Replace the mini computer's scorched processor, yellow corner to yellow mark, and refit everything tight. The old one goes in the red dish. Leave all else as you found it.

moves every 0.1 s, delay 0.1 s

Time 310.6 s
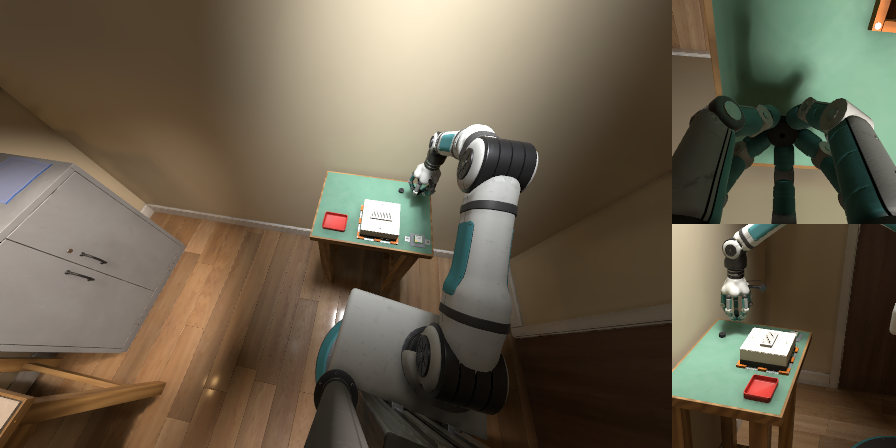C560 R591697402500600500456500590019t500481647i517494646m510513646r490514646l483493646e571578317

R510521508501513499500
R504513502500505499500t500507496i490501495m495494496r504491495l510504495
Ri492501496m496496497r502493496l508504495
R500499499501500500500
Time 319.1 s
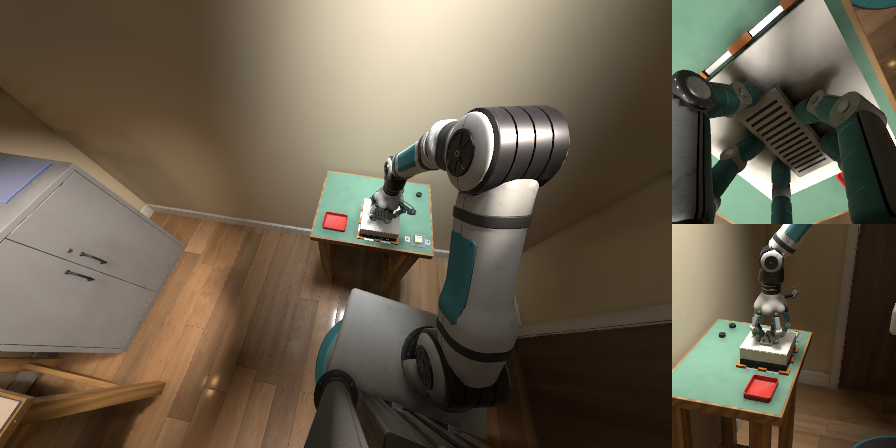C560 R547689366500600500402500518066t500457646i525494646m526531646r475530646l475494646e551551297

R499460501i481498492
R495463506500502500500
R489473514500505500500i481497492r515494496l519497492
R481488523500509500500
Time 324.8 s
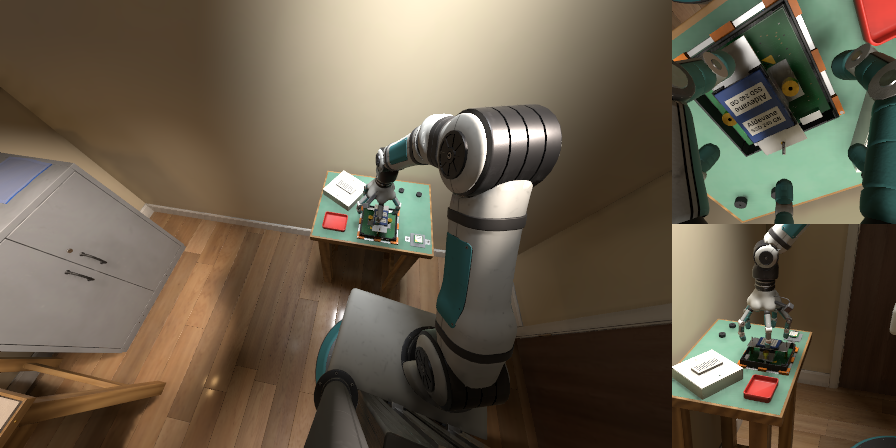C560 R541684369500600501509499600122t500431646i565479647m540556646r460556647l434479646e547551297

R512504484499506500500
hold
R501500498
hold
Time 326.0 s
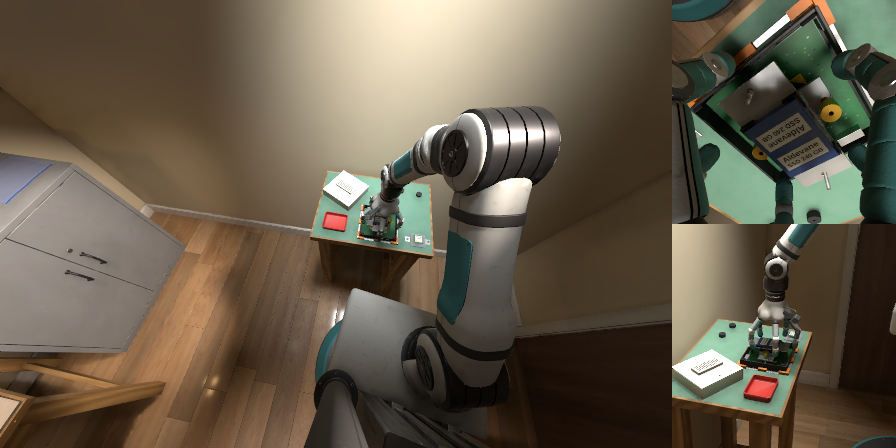C560 R544695363500600500518500598122t500431646i565479647m540556646r460556647l434479646e549552299

R500501499
hold
Rt500504500i497501500m498497500r502497500l504501500
Rt500507500i494502500m496494500r504494500l507502500
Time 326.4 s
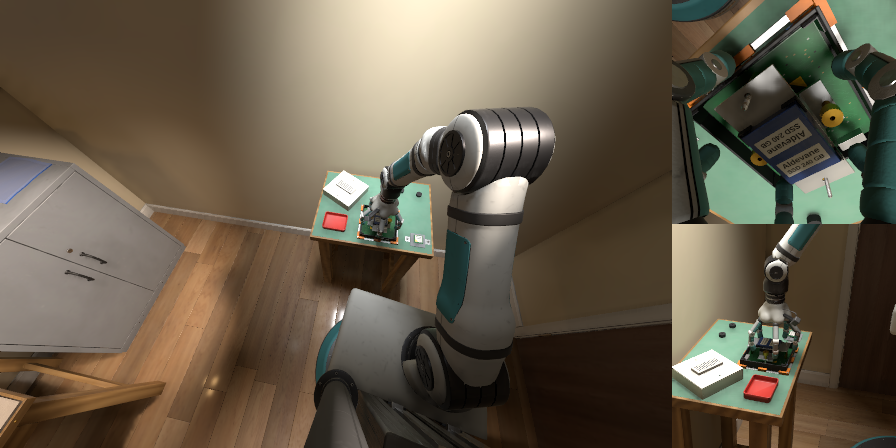C560 R544696363500600500518500598122t500431646i565479647m540556646r460556647l434479646e549553300

Rt500510500i490503500m494491500r506492500l510503500
Rt500510500i489504500m493491500r507491500l511504500
Ri489504500m493490500r507490500l511504500
Rt500505500i489504500m500501500r499501500l511504500
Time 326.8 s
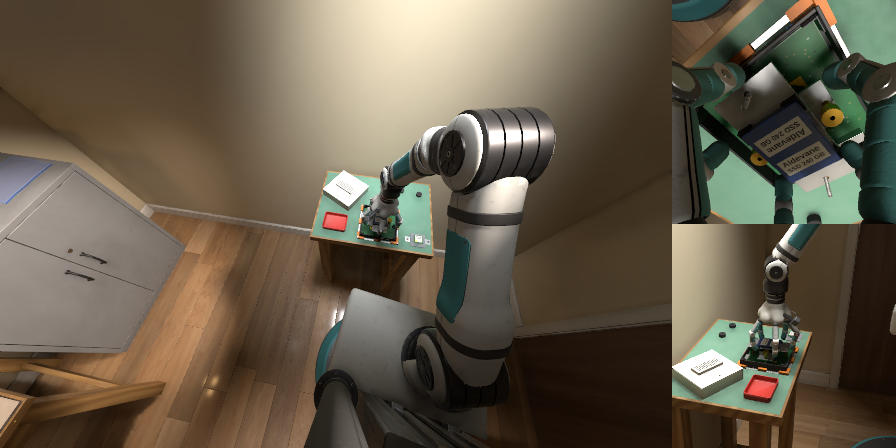C560 R544696363500600500518500598105t500441646i556481647m536549646r464549647l443482646e549553300

Rt500492500i489504500l511504500
Ri489504500l511503500
R501499499i488504500l511503500
Ri488504500l511503500
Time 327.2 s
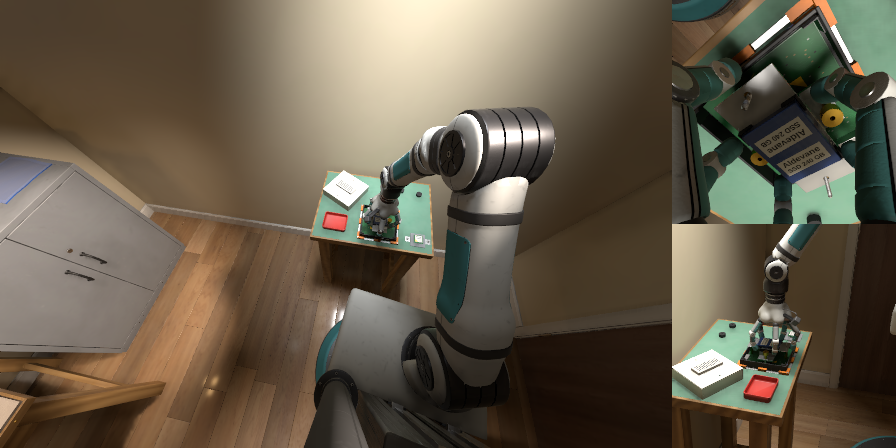C560 R544696363500600500518500598108t500437647i544486647m537549647r463549647l456486647e549553300

Ri488504500l511504500
Ri489503500l511504500
Rt500505500i497501498m497497500r503497500l503501498
Rt500508500i492502496m494492500r506493500l507502497
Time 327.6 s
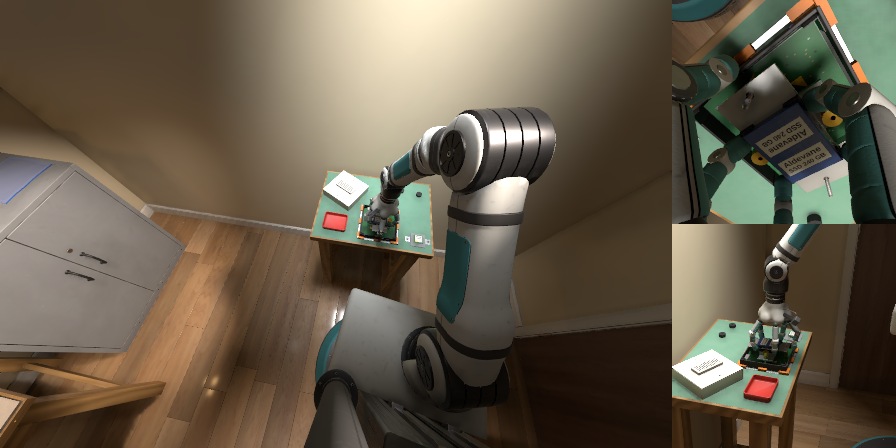C560 R544696363500600500518500598111t500434647i535490648m537549646r463550647l464489648e549553300

Rt500512500i488503494m491488499r509488499l512503494
Ri487503495m491489499r509489499
hold
Rm492494499r508494499l512503496
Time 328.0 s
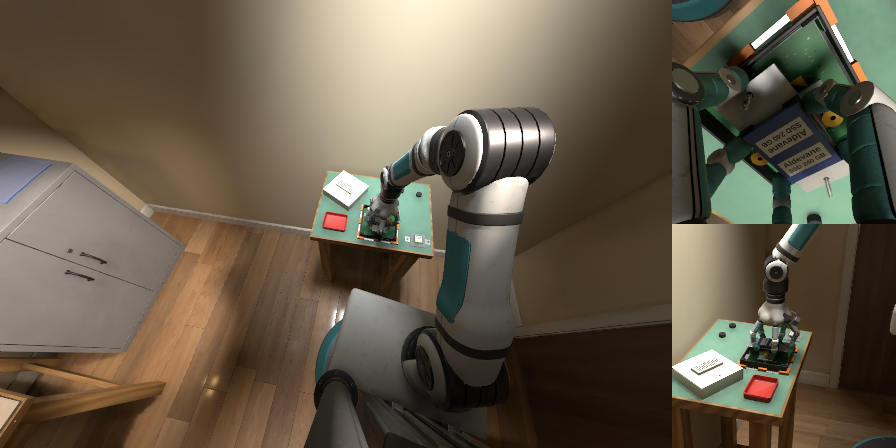C560 R544696363500600500518500598097t500444647i534490647m535543646r465544646l464489646e549553300

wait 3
Rm491495499
Rr509495499
hold
hold
R501495499i487502495l513502496
R501489499
R500481499
R500476499
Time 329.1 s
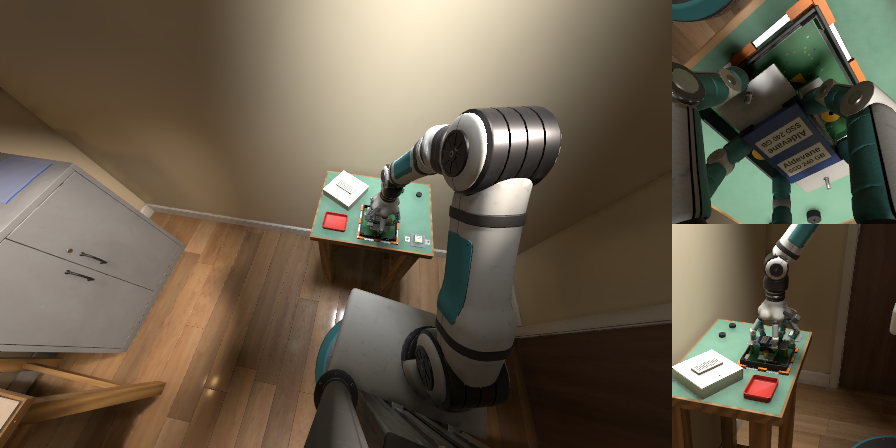C560 R544694363500600500518500598097t500444647i534490646m535543646r465544646l464489646e549552299

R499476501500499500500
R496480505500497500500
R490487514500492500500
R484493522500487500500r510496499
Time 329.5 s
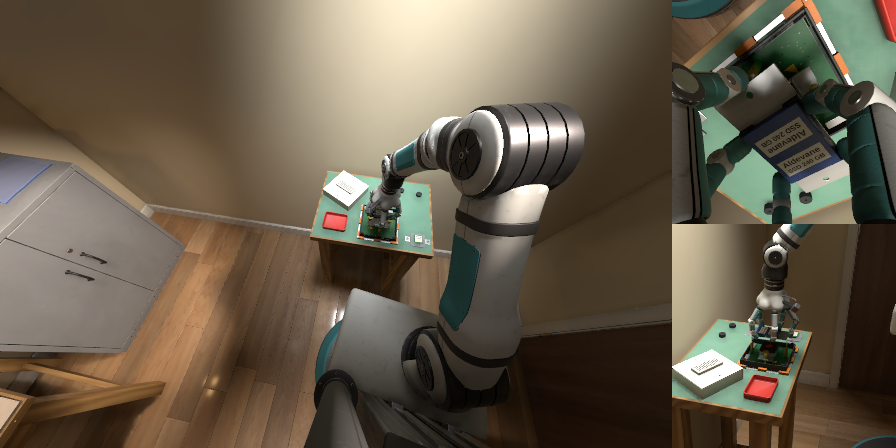C560 R543685365500600500514500599097t500444647i534490646m535543646r465544646l464489646e549548294

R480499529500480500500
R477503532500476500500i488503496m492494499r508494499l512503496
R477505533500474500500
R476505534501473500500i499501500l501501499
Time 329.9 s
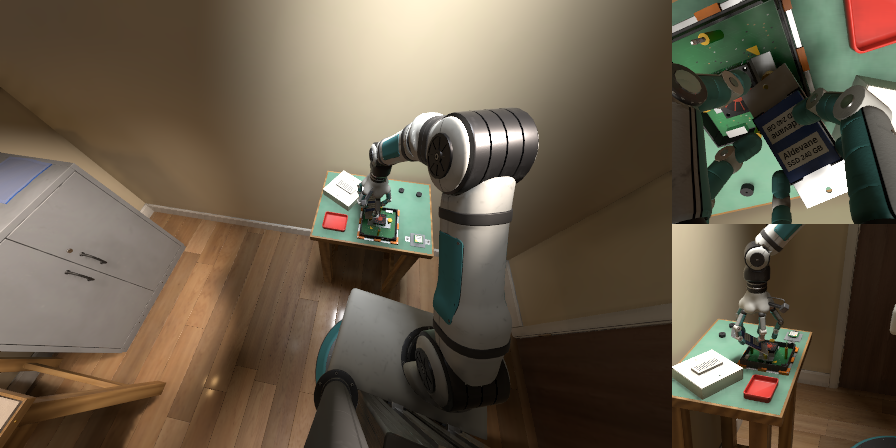C560 R534685377500600499484501599092t500447647i523492643m535540646r465542646l475491643e545554301

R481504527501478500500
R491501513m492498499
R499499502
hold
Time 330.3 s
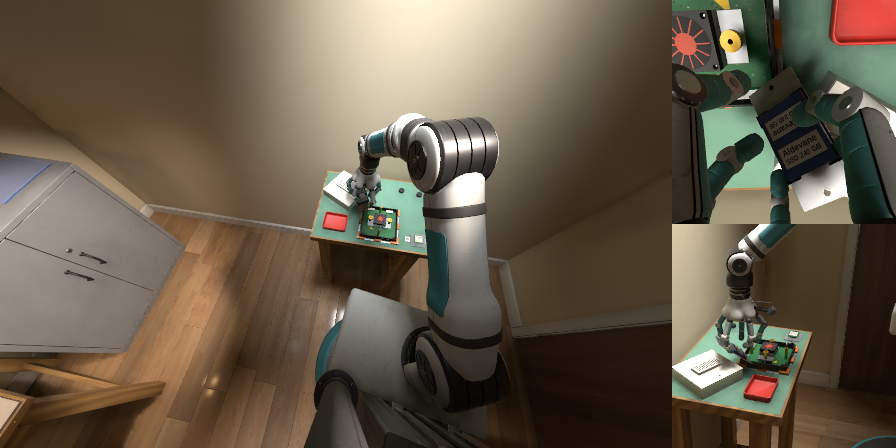C560 R528687387501600499460501592091t500447647i523493643m535539646r465541646l476492642e542562307

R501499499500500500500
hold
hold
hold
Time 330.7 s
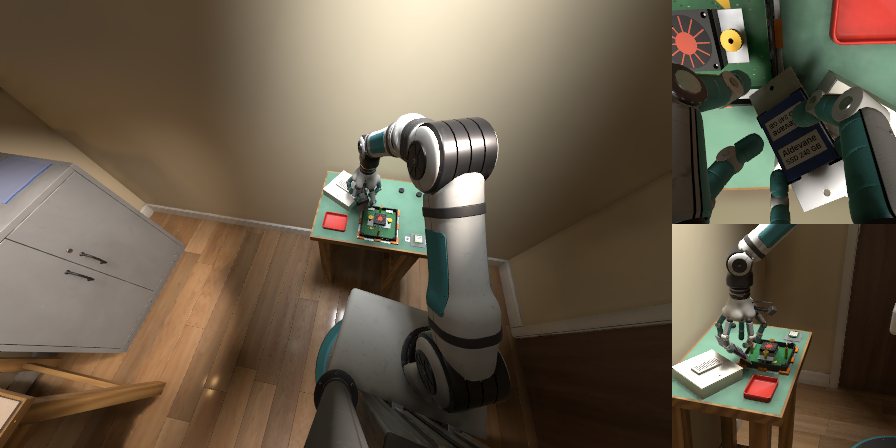C560 R528687387501600499460501592091t500447647i523493643m535539646r465541646l476492642e542562307

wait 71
R500499500499500500500
R499501501498500499500
R499502503498500499500
R499502503497500499500
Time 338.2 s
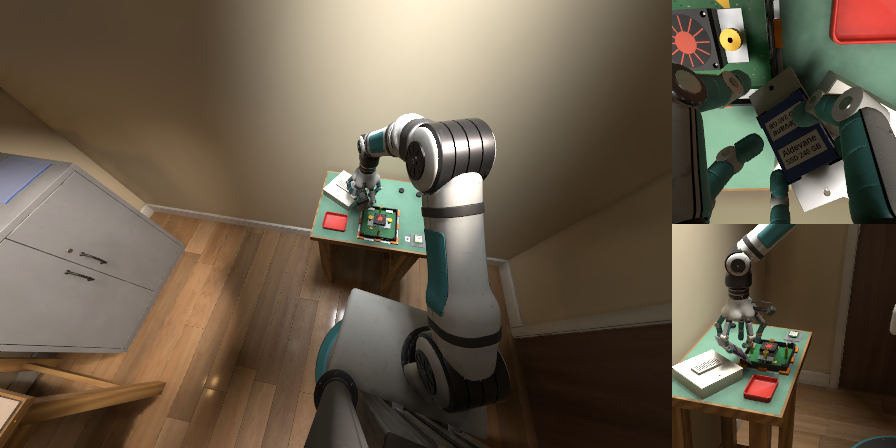C560 R527687387501600498460502592091t500447647i523493643m535539646r465541646l476492642e541563308

R499502503497500498500
R499503503497500498500
R498503503497500499500
R498504503496500499500
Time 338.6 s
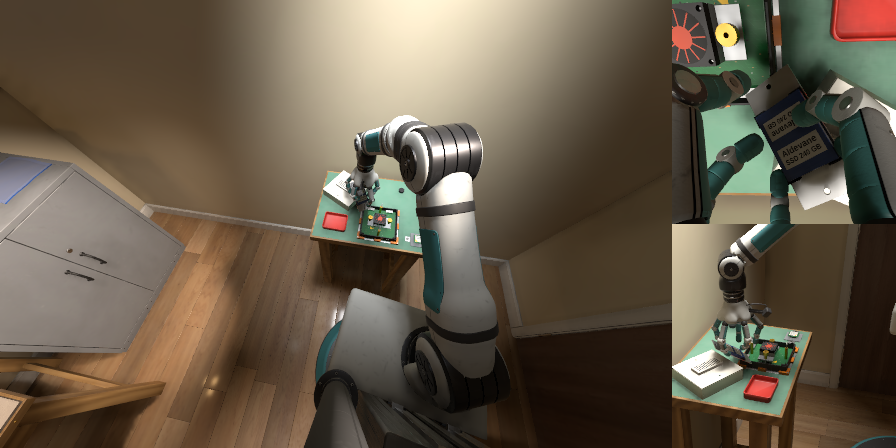C560 R527689389504600494461507592091t500447647i523493643m535539646r465541646l476492642e540567311

R498503503496500498500
R499503503496500498500
R499503503497500499500
R499502503497500499500
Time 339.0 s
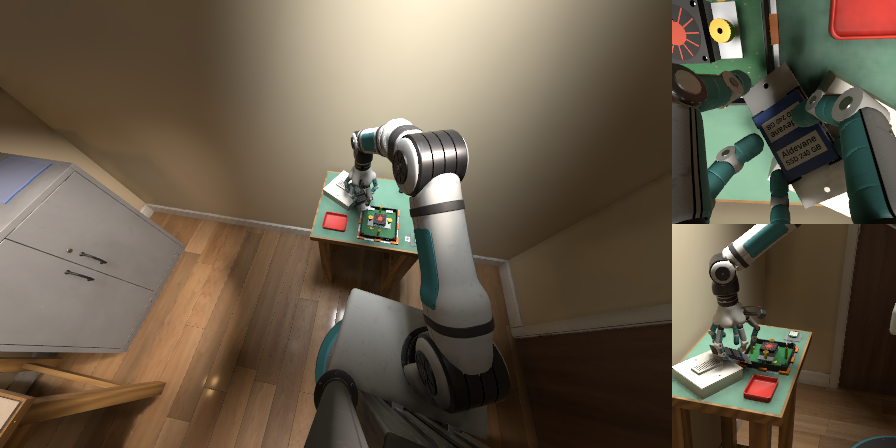C560 R526691390506599487461514591091t500447647i523493643m535539646r465541646l476492642e539573315

R499501503497499498500
R499500503497498499500
hold
R500499499500500500500
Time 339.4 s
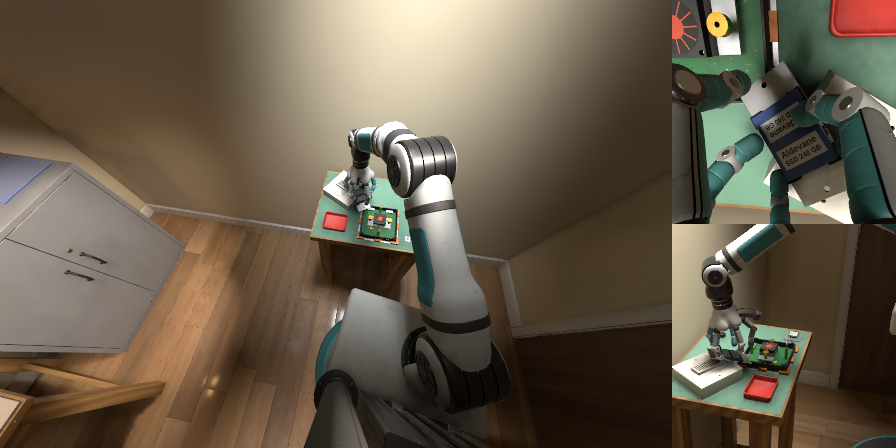C560 R525692392508598482460519590091t500447647i523493643m535539646r465540646l476492642e538578317

hold
R500498499
hold
hold
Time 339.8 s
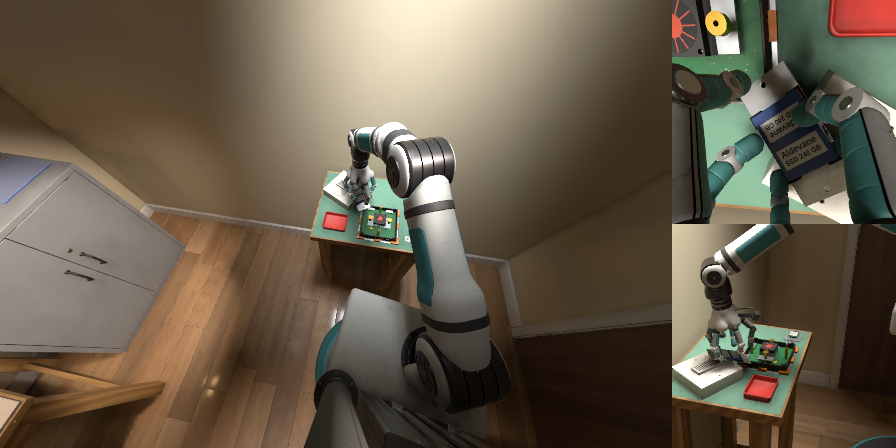C560 R525692392509598482460520590091t500447647i523493643m535539646r464540646l476492642e538578317

hold
hold
R500498500500499500500
R499498502499497499500
R498499503499496499500
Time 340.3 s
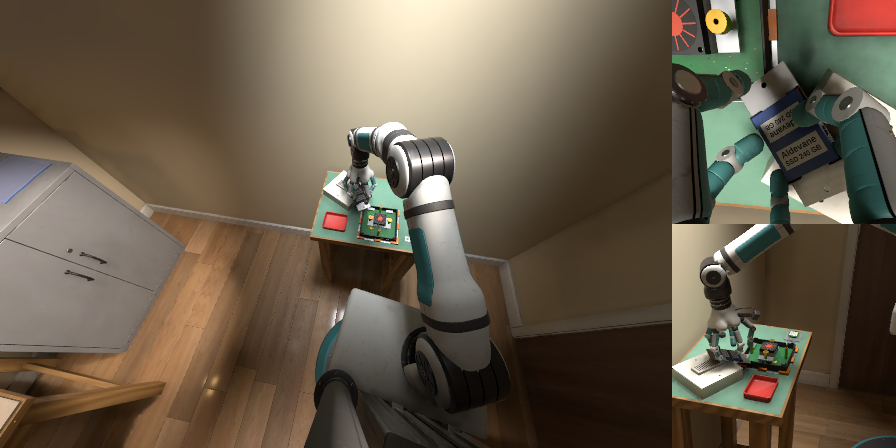C560 R525692393509598482459520589091t500447647i523493643m535539646r465540646l476492642e538578317

R497499503499495500500
R497498504500494500500
R497498504500493500500
R497498504500493500500
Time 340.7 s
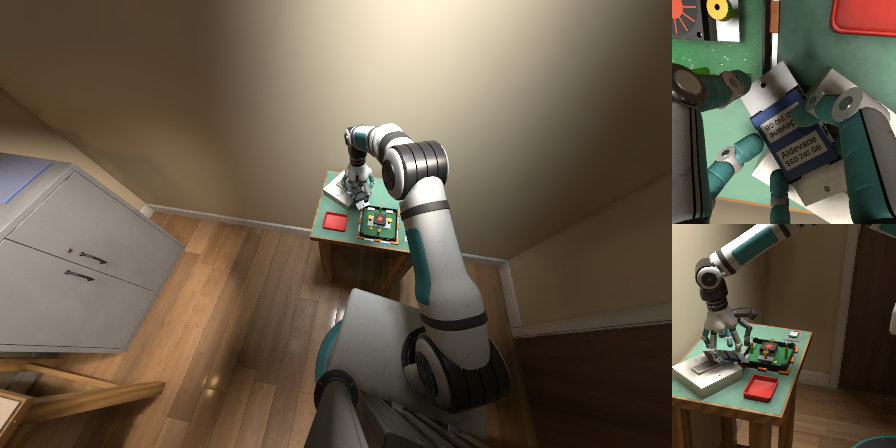C560 R524692395511598482452522585091t500447647i523493643m535539646r465540646l476492642e536581319

R497498505499492500500
R496498505499492499500
R496499505500492499500
R496498505500492500500
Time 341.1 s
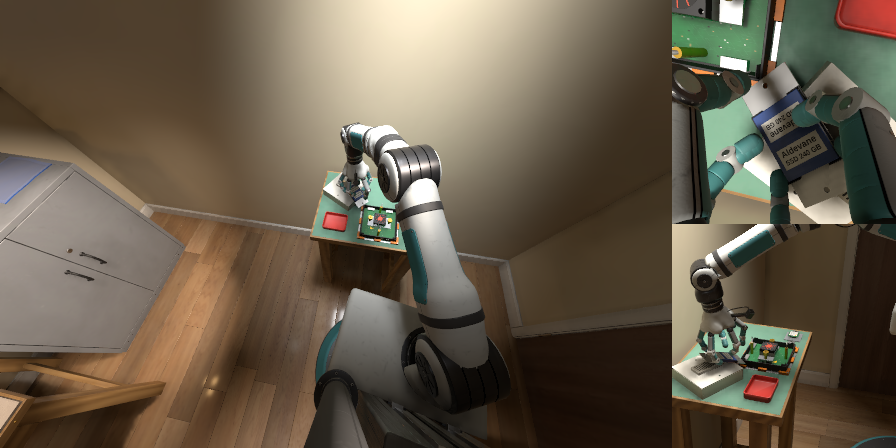C560 R522692397514597481443523579091t500447647i523493643m535539646r464540646l476492642e535584320

R496497506500491500500
R495499506500491499500
R495499506500492499500
R495499505499493500500
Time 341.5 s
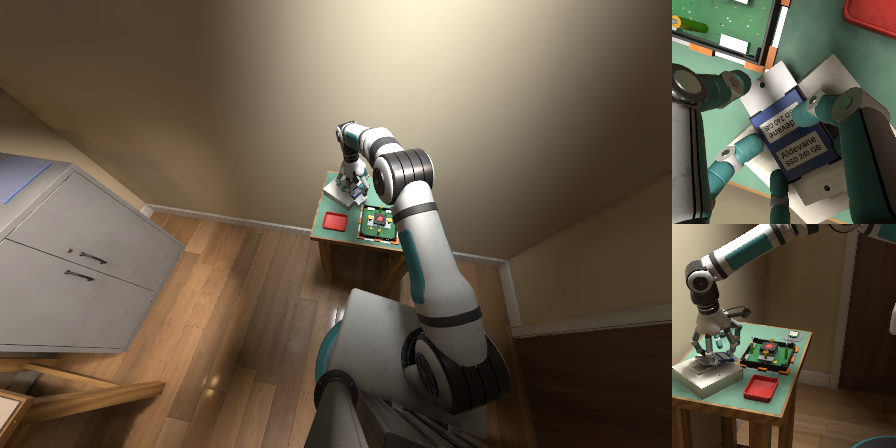C560 R520692400517597483434524571090t500447647i523493643m535539646r464540646l476492642e533588321

R495499505499494500500
R495500505500495499500
R495500505500496499500
R495500505
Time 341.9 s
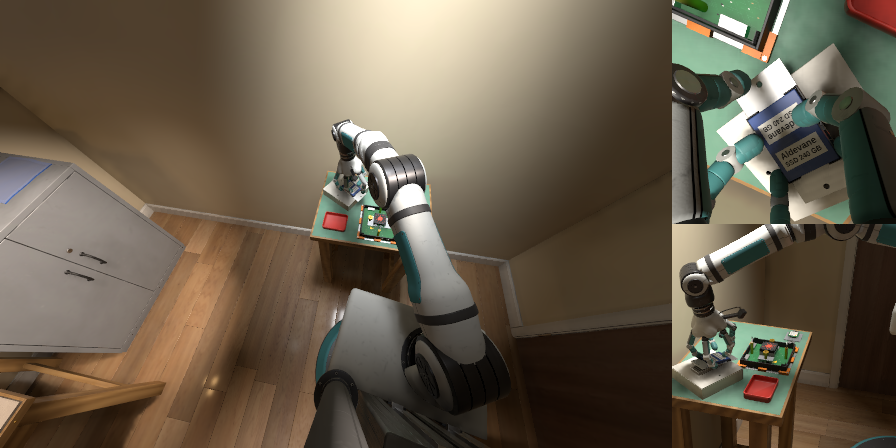C560 R518692403519597483428525565090t500447647i523493643m535539646r464540646l476492642e531592322

R495500504
R495500503500500500500
R495500502
R496500502
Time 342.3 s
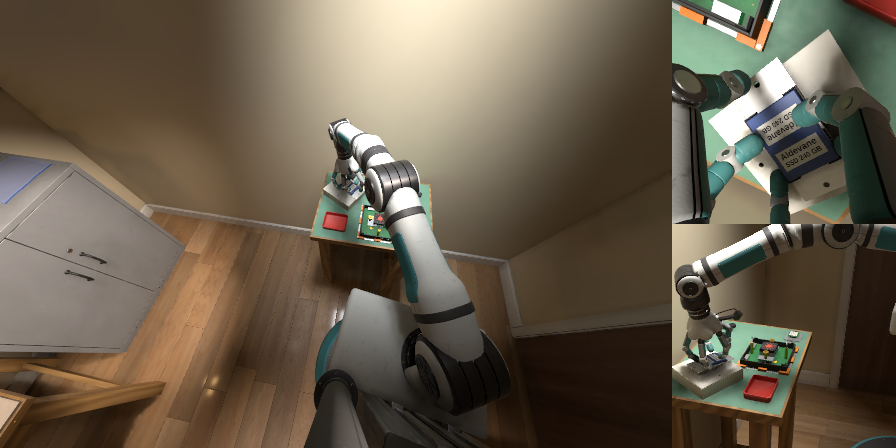C560 R515693405520596483427526564090t500447647i523493643m535539646r464540646l476492642e530597323

R497500503
R497500502
R498500501
R499500500
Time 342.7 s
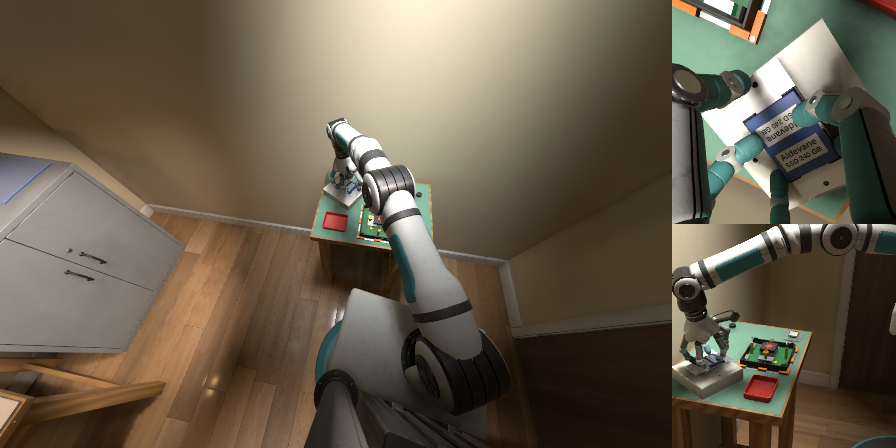C560 R514693406520596483427526564090t500447647i523493643m535539646r464540646l476492642e529602323

hold
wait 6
Rt500499500i503499501m495498500r506498500l497499501
Rt500495500i516495504m499504500r502503500l485495504
Rt500490500i532490505m504511501r497509501l469490505
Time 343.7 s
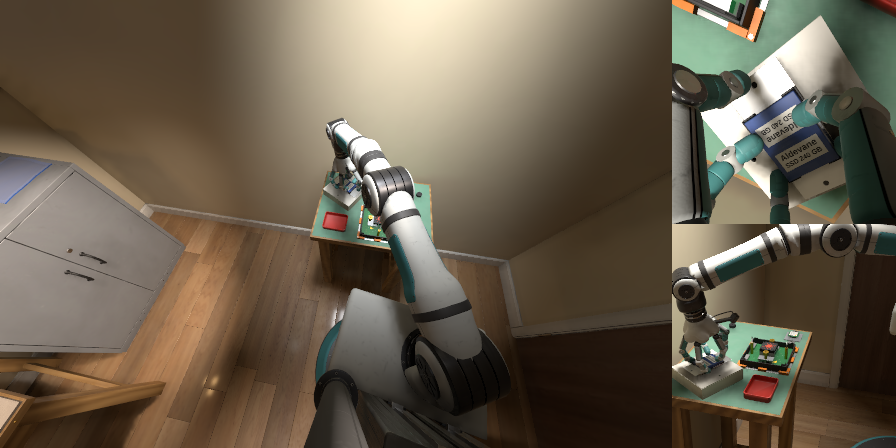C560 R513693407520597483427526564090t500447647i523493643m535539646r465540646l475492642e529603324

Rt500489500i536488503m505513501r495512501l465489503
R500497498t500492500m504513500r496512500
Rm501507500r499507500
R501495498501500501500
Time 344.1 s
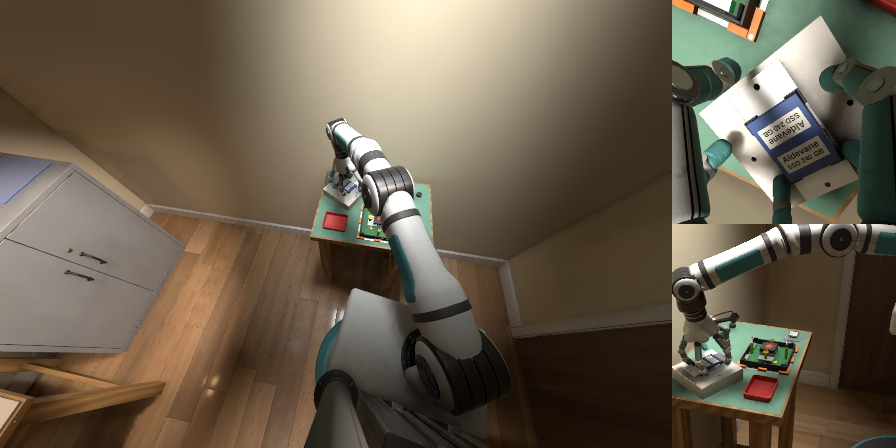C560 R513693407520597483427526564113t500436647i557481648m539551647r461551647l442481647e529602324

R502495498502500503500r501501500
R502492499504500505500
R501491498506500506500
R501489498507500508500m500499500
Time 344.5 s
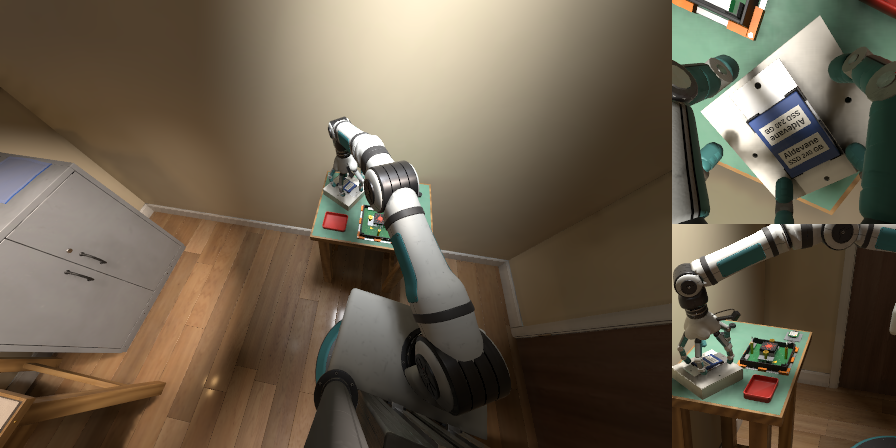C560 R513692407516598486427521564117t500434647i562480647m539554647r461554647l437480647e530597323

R501489497507500508500
R502489498506500508500
R501491498505500507500
R501493499504500505500
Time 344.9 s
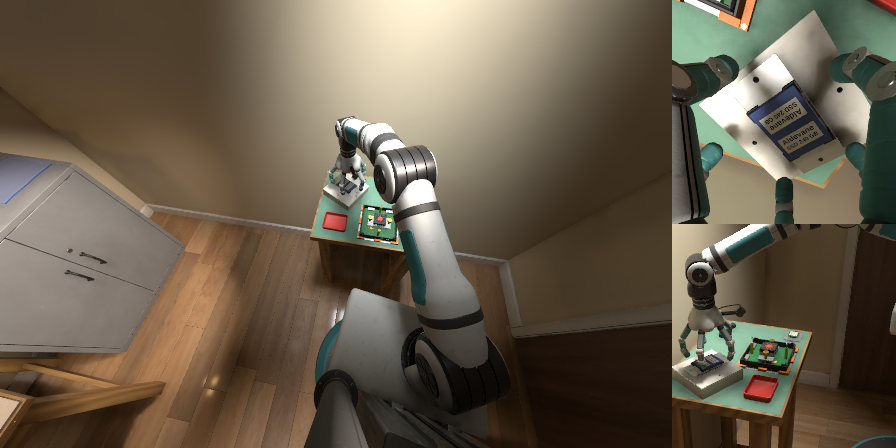C560 R513688407505600496425507566116t500434647i562480647m539553647r461554647l437480647e533583319

R500495499503500503500
R501497499
hold
hold
